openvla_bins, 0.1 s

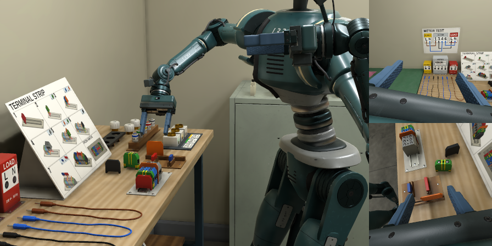R -99 25 1992, -13 89 -43, -97 -3 22, 68. L 130 -150 1194, -99 5 14, 14 2 99, 110. Base. Camera 602, -2 -97 -24

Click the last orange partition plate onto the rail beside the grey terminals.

129 134 129 129 127 128 157 128 128 128 128 128 128 255 128 128 128
